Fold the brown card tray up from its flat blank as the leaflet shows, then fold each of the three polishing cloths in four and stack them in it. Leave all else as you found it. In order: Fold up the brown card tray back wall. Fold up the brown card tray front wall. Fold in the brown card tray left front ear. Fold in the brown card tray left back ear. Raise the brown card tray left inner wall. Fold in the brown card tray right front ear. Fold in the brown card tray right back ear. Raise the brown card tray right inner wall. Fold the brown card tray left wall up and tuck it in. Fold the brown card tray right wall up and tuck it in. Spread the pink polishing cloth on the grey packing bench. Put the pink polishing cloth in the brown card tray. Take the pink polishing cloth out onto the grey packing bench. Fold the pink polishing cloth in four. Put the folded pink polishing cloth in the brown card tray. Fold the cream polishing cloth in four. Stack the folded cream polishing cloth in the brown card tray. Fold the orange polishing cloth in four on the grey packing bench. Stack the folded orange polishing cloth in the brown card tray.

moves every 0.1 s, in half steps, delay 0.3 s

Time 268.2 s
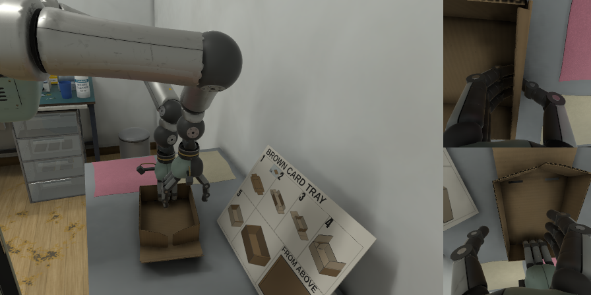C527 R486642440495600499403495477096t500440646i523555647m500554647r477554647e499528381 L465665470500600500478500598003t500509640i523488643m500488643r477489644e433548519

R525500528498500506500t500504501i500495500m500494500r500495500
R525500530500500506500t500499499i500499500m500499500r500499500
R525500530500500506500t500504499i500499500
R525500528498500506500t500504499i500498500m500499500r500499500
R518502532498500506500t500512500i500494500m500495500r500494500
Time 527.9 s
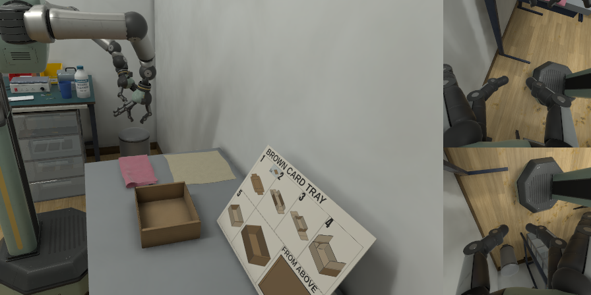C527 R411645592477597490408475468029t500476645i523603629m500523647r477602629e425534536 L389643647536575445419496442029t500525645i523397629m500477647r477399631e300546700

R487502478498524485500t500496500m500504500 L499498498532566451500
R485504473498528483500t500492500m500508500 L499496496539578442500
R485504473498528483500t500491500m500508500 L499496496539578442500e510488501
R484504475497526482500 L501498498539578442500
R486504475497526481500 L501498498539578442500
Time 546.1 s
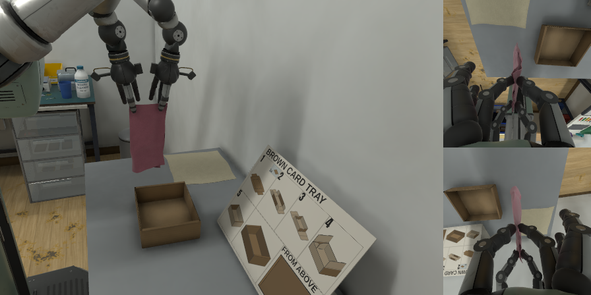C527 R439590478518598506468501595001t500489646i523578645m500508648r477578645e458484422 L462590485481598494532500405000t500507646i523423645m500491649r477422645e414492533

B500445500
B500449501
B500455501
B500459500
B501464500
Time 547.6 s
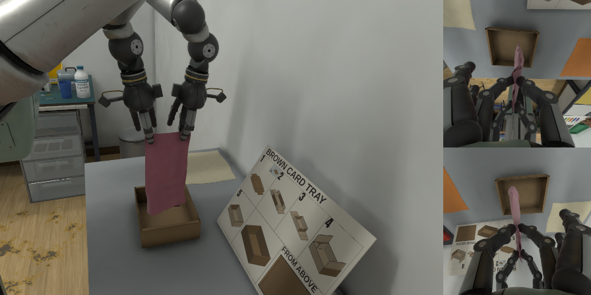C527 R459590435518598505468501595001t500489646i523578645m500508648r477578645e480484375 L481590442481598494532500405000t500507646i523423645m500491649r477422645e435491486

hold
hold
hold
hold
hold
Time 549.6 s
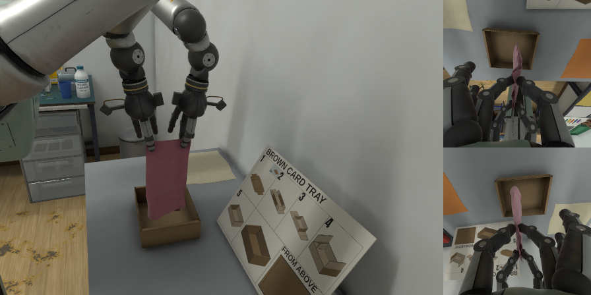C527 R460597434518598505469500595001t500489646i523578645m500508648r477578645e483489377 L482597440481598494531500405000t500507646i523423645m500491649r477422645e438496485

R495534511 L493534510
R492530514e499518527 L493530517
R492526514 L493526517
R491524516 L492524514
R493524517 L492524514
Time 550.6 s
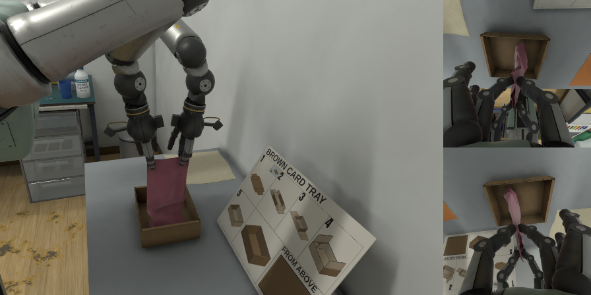C527 R459614440518598506469500595001t500489646i523578645m500508648r477578645e483500389 L480614447482598494530500405000t500507646i523423645m500491649r477422645e440505490

R489526524 L491524525
R489524524 L491524525
R489524524e486518527 L490526522
R491526525 L489526524
R491526525 L489526524
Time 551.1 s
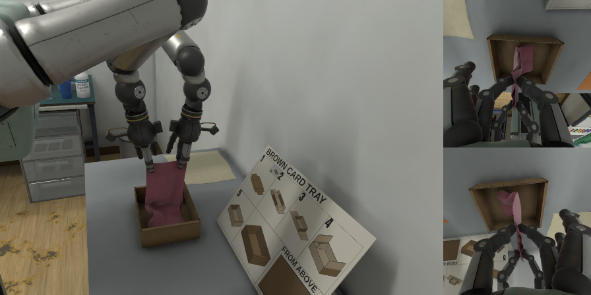C527 R456621447518598506469500595001t500489646i523578645m500508648r477578645e481506397 L478621454482598494530500405000t500507646i523423645m500491649r477422645e439508495

R489526524 L491526525
R489526524 L491526525
R489526524e494538521 L489526524e495532526
R489528526e502552517 L489526524
R491528526e502556515 L489528526
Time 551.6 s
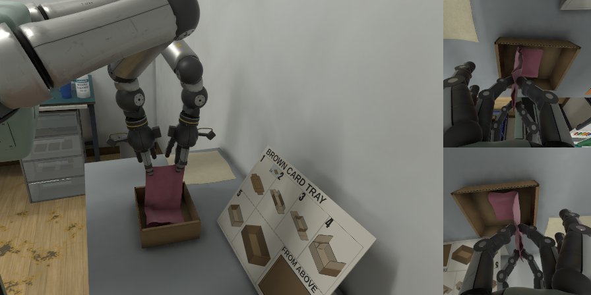C527 R454629454518598506469500595001t500489646i523578645m500508648r477578645e477512404 L476629461482598494530500405000t500507646i523423645m500491649r477422645e438513499

R492528523e501554513 L491528525e495530519
R491522518e497540512 L493522519e494534521
R492518512e495526511 L494518513e493528517
R495516511e495522509 L495514509e498518506
R495514509e498526506 L496514507500500500500e499512504
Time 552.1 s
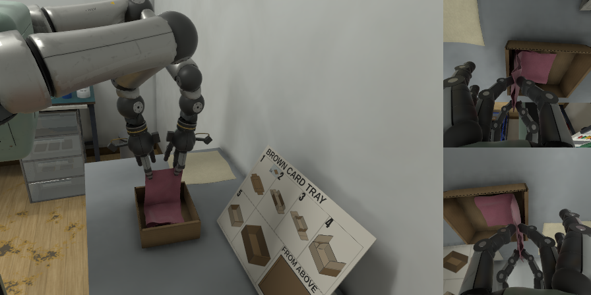C527 R452637462518598505469500595001t500489646i523578645m500508648r477578645e477525409 L473637469482598494530500405000t500507646i523423645m500491649r477422645e436521506

R496508505 L496508505
R498502499
hold
hold
hold
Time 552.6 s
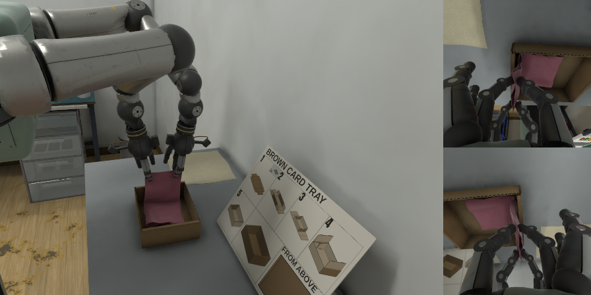C527 R451640464518598506469500595001t500489646i523578645m500508648r477578645e476529410 L473640470482598494530500405000t500507646i523423645m500491649r477422645e435524507

hold
hold
R499498496 L502498494
R500498494
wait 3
R500500485504502501500 L500498484504500501500
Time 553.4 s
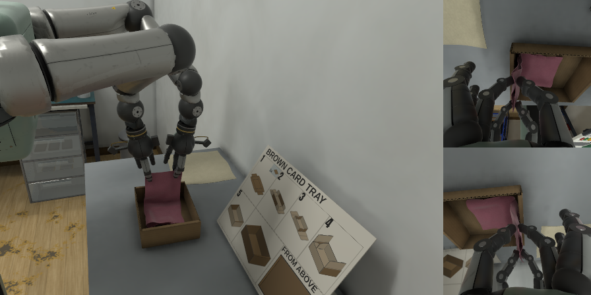C527 R451639463518598506469500595001t500489646i523578645m500508648r477578645e476529410 L473640470482598494530500405000t500507646i523423645m500491649r477422645e435524507

R502500469508502502500 L500498469508500502500
R504500462510500503500 L502500461510500503500
R504500462510500503500 L504502462510500503500
R505506468510500503500 L505506468510500503500
R506510472508500502500 L503510474510500503500
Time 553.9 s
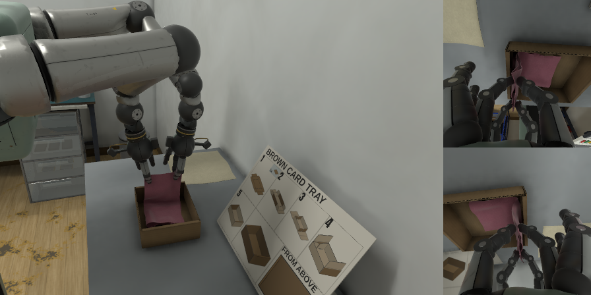C527 R452640459517598510470496595001t500490646i523578645m500508648r477578645e481529405 L473640465481598498530504405000t500507646i523423645m500491649r477422645e439524502

R506512472507500504500 L505512474510500503500
R506512472509500505500 L507512473510500503500
R508512471510500503500 L508510471510500503500
R508512471510500503500 L508512471510500503500
R506516472510500503500 L506516472510500503500
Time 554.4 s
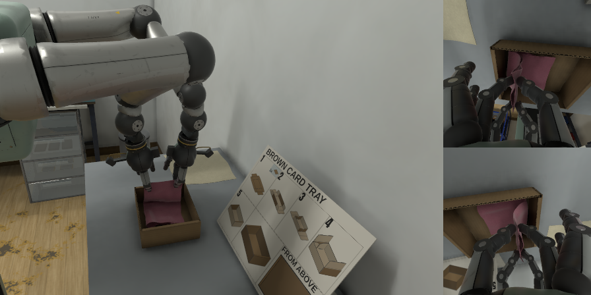C527 R454643451514597518470487595001t500490646i523578645m500508648r477578645e488531396 L475642458478597507530513406000t500507646i523423645m500490649r477422645e446527491

R505520474508500502500e520514466 L507520475510500503500
R506520477508500502500e518514466 L506520477508500502500
R507522475510500503500e522518458 L506522477508500502500
R506522472510500503500 L504524476510500503500
R507518475510500503500 L507520475510500501500
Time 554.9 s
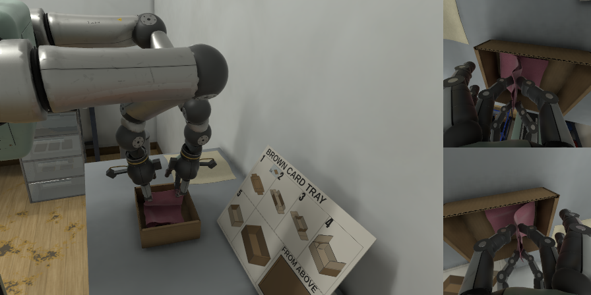C527 R456648444512596527471478593001t500490646i523578645m500508648r477578645e494535387 L477648451475596515529523407000t500507646i523423645m500490649r477422645e451531478

R504522478507500504500 L506522479508500500500
R502524484507500504500 L502522484506500502500
R501524488506500502500 L504522487506500502500
R501522488506500502500e511530461 L504522487506500502500
R502522486506500502500e511536453 L504522487506500502500
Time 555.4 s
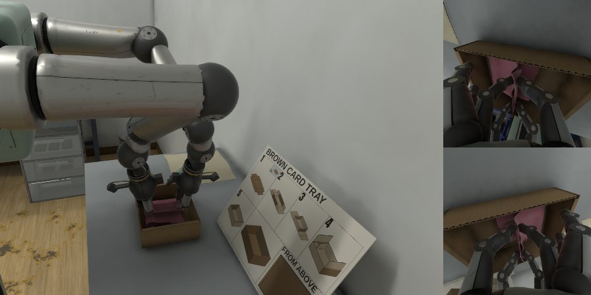C527 R458654438509594534472470591000t500490646i523578645m500508648r477578645e498541375 L479654445473594522529530409000t500507646i523423645m500490649r477422645e453538466

R502520484506500502500e508538450 L502520486506500502500
R501512490 L500512492
hold
hold
L497498503
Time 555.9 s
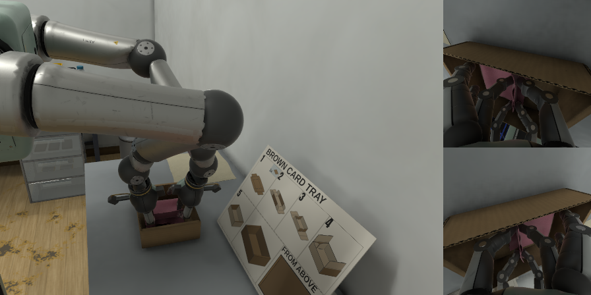C527 R459659435508592537472466590000t500490646i523578645m500508648r477578645e500549365 L480659442471592526528534411000t500507646i523423645m500490649r477422645e454545456

hold
hold
hold
hold
hold
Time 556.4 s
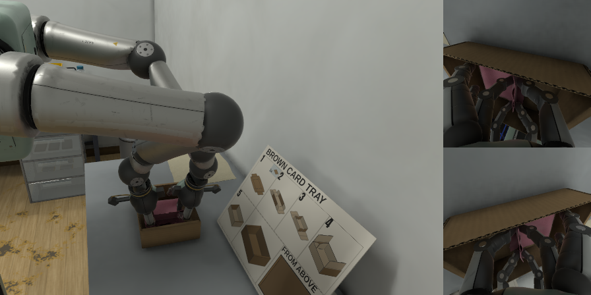C527 R459659435508592538472466590000t500490646i523578645m500508648r477578645e500549365 L480659442471592526529534410000t500507646i523423645m500490649r477422645e454545456

R495500503 L496498505
hold
hold
R496498501
hold
hold
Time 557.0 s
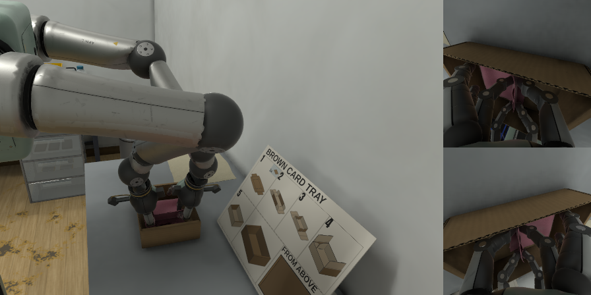C527 R459659436508592537472466590000t500490646i523578645m500508648r477578645e500549366 L480659443471592526529534410000t500507646i523423645m500490649r477422645e454545456

R498500499496500499500 L498500499497500497500
R500502500495498496500 L499504498493500496500i500499500m500521490
R499502502495498496500t500506497i500506497m500489494r500506497 L498502499492500498500t500495496i500493497m500513493r500494497
R500500500494500498500t500494498i500517491m500504497r500517491 Lt500509499i500482490m500498497r500486492
Rt500486499i500520488m500515498r500520488 L498498501496500499500t500518499i500482489m500487497r500481489
R498498499496500499500t500484499i500517489m500517499r500517489 L498498499496500499500t500519500i500482488m500485499
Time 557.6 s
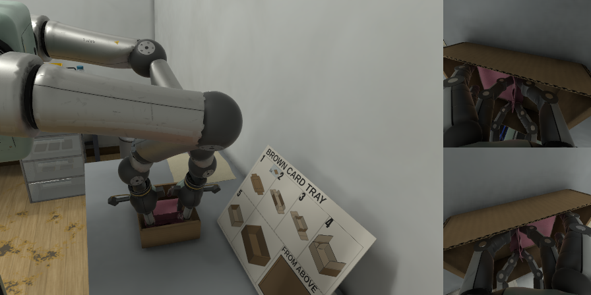C527 R459660435509593535471469590001t500490646i523578644m500508648r477578644e500549368 L480660442473594523529530409000t500507646i523421644m500490649r477421645e454544459

Rt500487500i500511491r500511491 L498498499496500499500i500488491m500486500r500489492
R498498501496500499500t500493500m500507500 L496498499496500499500t500507500i500494495m500493500r500492494
Rm500502500 Li500497497m500498500
R498498501497500497500m500501500 L498498499496500499500t500501500m500499500
R499492498491500495500t500499500 L498492499490500497500t500501500i500499499
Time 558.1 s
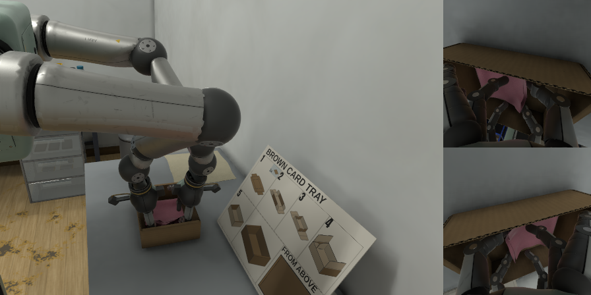C527 R459660435510594531471473592032t500474645i523601630m500524646r477601630e499548371 L480660442474594520529527408032t500526645i523399630m500476646r477400631e453544462

R499484496487500496500 L499484498487500494500e493492546
R499480498485500496500 L499480498485500494500
R499478498485500494500t500499500m500501500 L497478497485500496500t500501500m500499500
R501470498487500494500 L499468498487500496500t500501500
R501460498489500495500 L496460499490500497500m500499500
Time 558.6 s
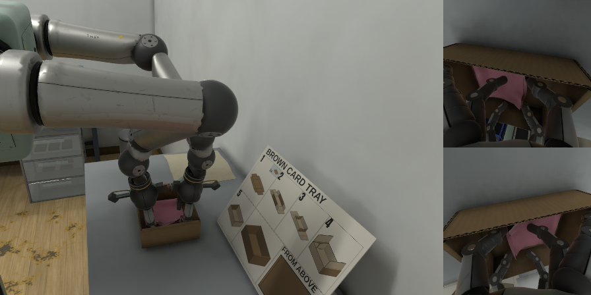C527 R459657434512596523470481593034t500473645i523602629m500525646r477602629e497545377 L481658441477597512530518406033t500526645i523398629m500475646r477398629e452542470

R498456499490500497500 L496456499492500498500
R498458499492502498500 L498456499492500498500
R498458501492500498500e493464519 L498456501492500498500
R498458501493498496500e491464516 L498458501492498498500
R499462496494486498500e498466499 L497464510497486497500
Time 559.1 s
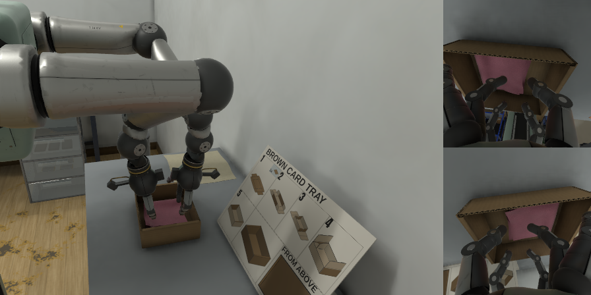C527 R459648434515598514470491595035t500473645i523602629m500526646r477602629e495538383 L481648441480598502530509405035t500527645i523398629m500474646r477398629e450534481

R499470489496472501500 L497470518499472498500
R500474484497466503500 L498472522501466498500
R502474484497466503500 L500472521501466496500
R502474486498466501500 L499474520501466496500
R501474488498466501500 L498474522501468496500
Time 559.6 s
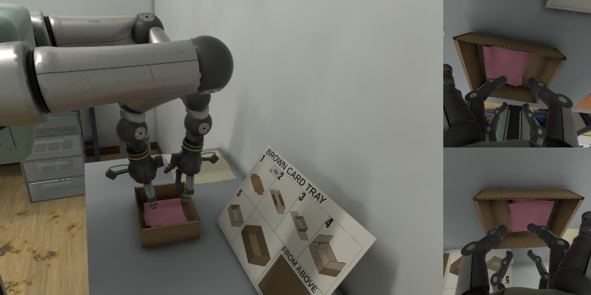C527 R460639432514598512454496589035t500473645i523602629m500526646r477602629e496529382 L481638444482598496546505411035t500527645i523398629m500474646r477398629e446530490

R500474485497466503500 L498474522501468496500
R502474486497466503500e506474471 L498474522501466496500
R506480485496466501500 L492480521502464499500
R512486487496466501500 L486488519502464499500
R514492487495464503500 L484492520505466497500
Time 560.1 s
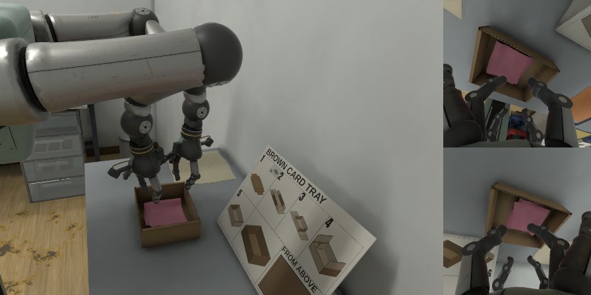C527 R461631428507599513426496567035t500473645i523602629m500526646r477602629e498522373 L481631451489599492574503433035t500527645i523398629m500474646r477398629e441527500

R516490486495464503500 L484490520505466497500
R516490486495464503500 L484490519505464497500
R516490488498466501500 L484490519502464499500
R514490487498464501500 L484490519502464499500
R514490487495464503500e500486484 L483490518504466499500
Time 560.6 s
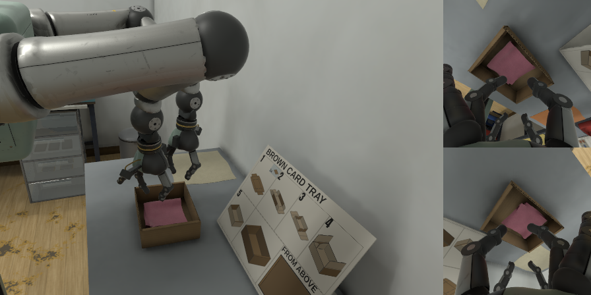C527 R465629425501600510408497539035t500473645i523602629m500526646r477602629e499519366 L477629456493600493592504461035t500527645i523398629m500474646r477398629e435528508

R519494491494464500500e497484495 L479494515505466497500
R524498496494464498500e499488498 L476496510504464499500e487496515
R525500499496464499500e498490501 L473500509504464499500e490488506
R527498499496464499500 L475498510506464500500e492482506
R526498497494466498500 L475498508504466499500e493488504
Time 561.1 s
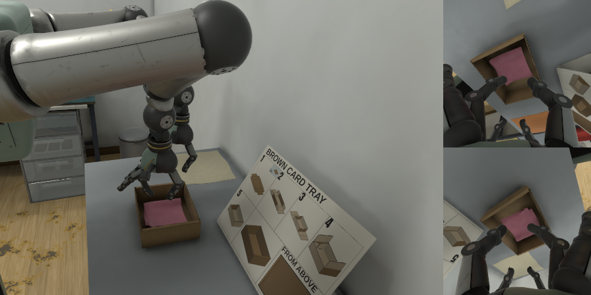C527 R470628422498600506400497510035t500473645i523602629m500526646r477602629e499515362 L473628460496600495599503490035t500527645i523398629m500474646r477398629e430528514

R525498499494464498500 L473498507504464499500
R523498498496464499500 L473498509504464501500
R523498498497468497500 L475498508504468501500
R515498498499480498500 L484500504502480499500
hold
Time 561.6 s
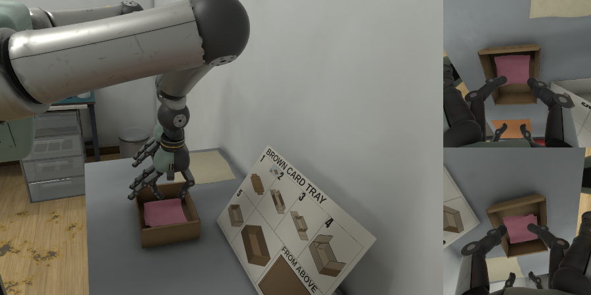C527 R478627422497600500404497473035t500473645i523602629m500526646r477602629e498512364 L466627463498600498596503527035t500527645i523398629m500474646r477398629e427525517

hold
hold
hold
hold
hold
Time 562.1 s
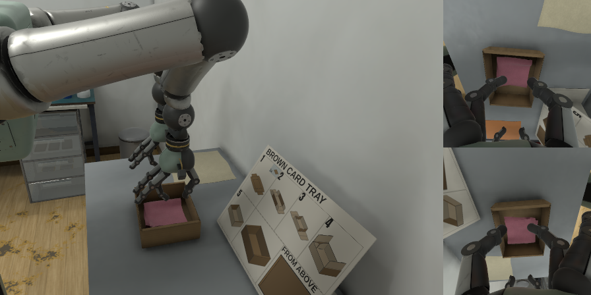C527 R479627422498600500405498467035t500473645i523602629m500526646r477602629e498512364 L465628464498600499595502533035t500527645i523398629m500474646r477398629e426526518

R497500497 L499498498
L499498496
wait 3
B500502500
B500510500
B500521500
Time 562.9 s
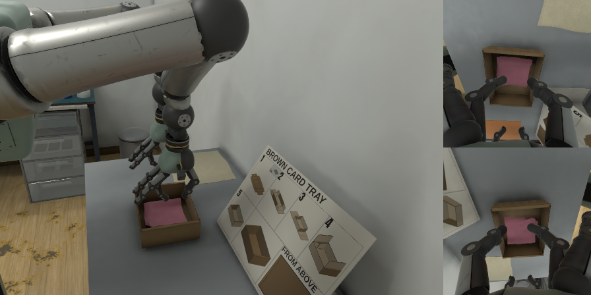C527 R479628422498600500405498467035t500473645i523602629m500526646r477602629e498512364 L465628463498600499595502532035t500527645i523398629m500474646r477398629e427526518

R496498505498500499500 L495500505500500500500 B500532499
B500542499
B500551499
B501558499
B501562499
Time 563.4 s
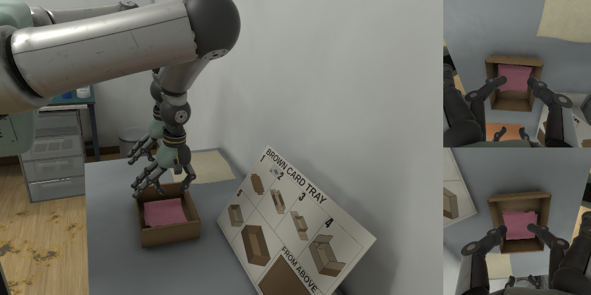C527 R474628433498600500405498468035t500473645i523602629m500526646r477602629e492512376 L460628474498600500595502532035t500527645i523398629m500474646r477398629e422526529

B500565499
B500566499
B501564499
B501561499
B500556499
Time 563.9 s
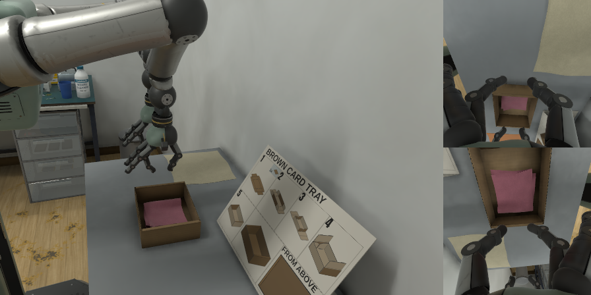C527 R459627467498600499405498468035t500473645i523602629m500526646r477602629e478512406 L445628508498600499595502532035t500527645i523398629m500474646r477398629e409526559

B500550499
B500542499
B500531499
B500521500
B500510500
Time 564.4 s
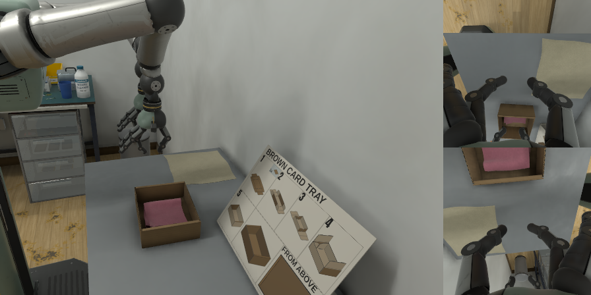C527 R448627492498600499405498468035t500473645i523602629m500526646r477602629e467512432 L434628533498600499595502531035t500527645i523398629m500474646r477398629e397526586

hold
hold
R526512505 L525510507 B500500500
R551524518 L550524522
R563530521 L561532527
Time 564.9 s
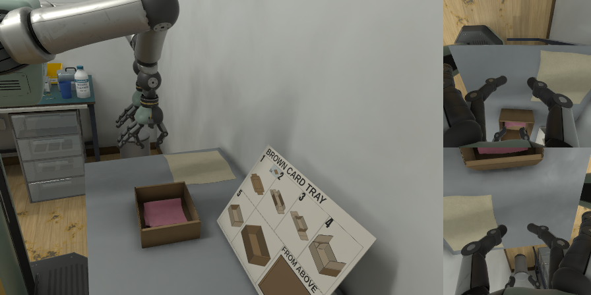C527 R447628494498600499405498468035t500473645i523602629m500526646r477602629e465512437 L433628536498600499595502531035t500527645i523398629m500474646r477398629e395526591

R563530520 L564530524
R564530518 L563528521501498498500
R562528515 L559526519
R562526515502498499500e504538516 L559528520
R562528517e505544514 L560528523
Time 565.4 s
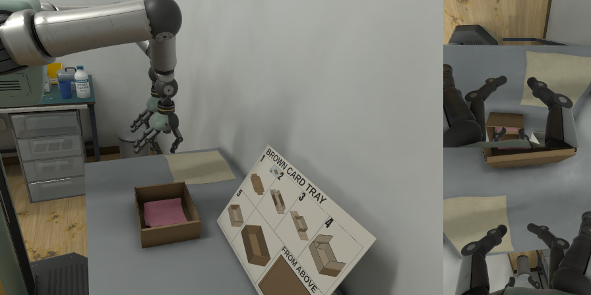C527 R463635500498600499405497468035t500473645i523602629m500526646r477602629e466518440 L449636543498600499595502532035t500527645i523398629m500474646r477398629e400531586

R564530518e500544521 L562528523
R564528518e497548526 L563530521
R562526517e494548529 L563528521500498500500
R562528517e493544533 L560528523
R562528517501498498500e491550541 L560528523
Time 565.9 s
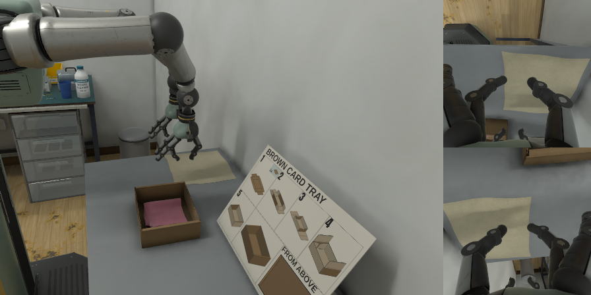C527 R480644504497600499405497468035t500473645i523602629m500526646r477602629e466529444 L466644549498600499595502532035t500527645i523398629m500474646r477398629e408537577

R556526516e486550542 L555526519
R535514510e488530530 L534512512
Re494516513 L507506504
R498496499 L498496501
hold
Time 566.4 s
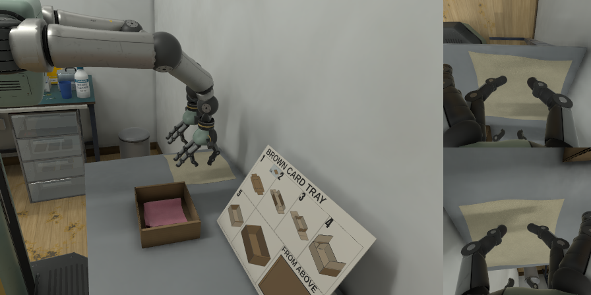C527 R495651508497600499406497467035t500473645i523602629m500526646r477602629e464539452 L480651554497600499594503533035t500527645i523398629m500474646r477398629e415545561

hold
hold
hold
hold
L494498498
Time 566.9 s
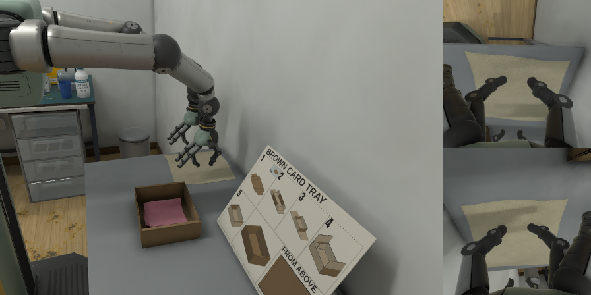C527 R496651508498600500406498467035t500473645i523602629m500526646r477602629e464539452 L481651554498600499594502533035t500527645i523398629m500474646r477398629e415545561

R496498499 L494498500
hold
hold
R498498499
hold
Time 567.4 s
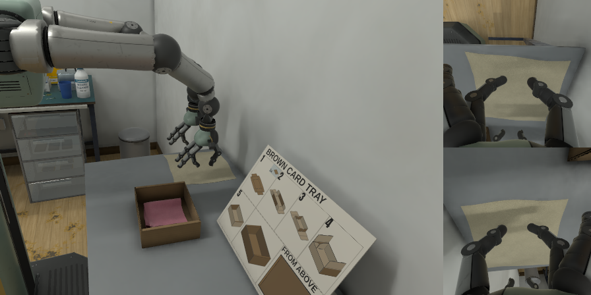C527 R495651508498600500406498467035t500473645i523602629m500526646r477602629e464539452 L480651554498600499594502533035t500527645i523398629m500474646r477398629e415545562

R499506498 L497506497
R499522496 L495520495
R500534494499500502500 L496532493
R500538494 L498536491
R500538494e490542512 L498534491501500498500
R498538491e491542510 L496534493
R498526493e493532510 L495524495
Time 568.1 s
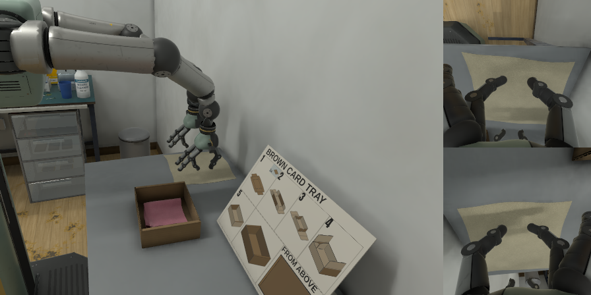C527 R496656508497600499406497467035t500473645i523602629m500526646r477602629e463544454 L480656553498600499594503533035t500527645i523398629m500474646r477398629e416549559

R499510498 L495512496
hold
hold
hold
hold
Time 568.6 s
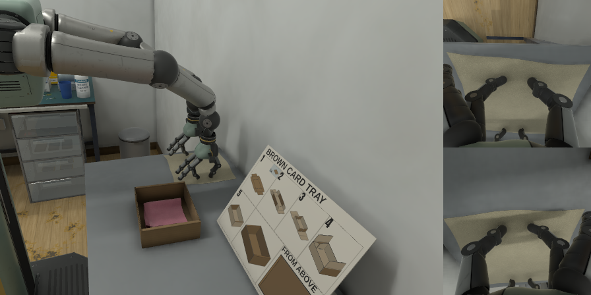C527 R496663507497600499406497467035t500473645i523602629m500526646r477602629e462550454 L480663552498600499594502533035t500527645i523398629m500474646r477398629e416553556

hold
R497502497 L496500499
R497504497 L496504499
R497506497 L494506498
R496506499 L494506498
R496506499 L496506499
Rt500498501 L498506499
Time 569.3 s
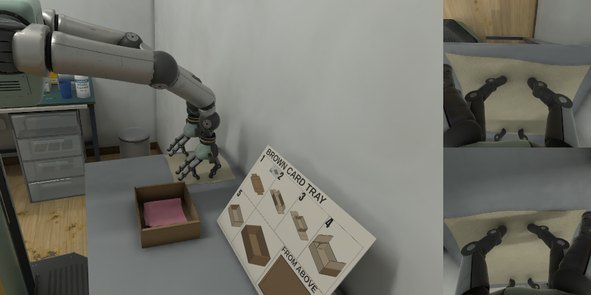C527 R496664507497600500406497467034t500473644i523602629m500526646r477602629e462551454 L480664552498600500594502533035t500527645i523398629m500474646r477398629e416554556

L496506499
Lt500502500
Rt500497501
Rt500500501m500499500 Lt500500501m500501500
Rt500503500m500496500 Lt500496501m500504501
hold
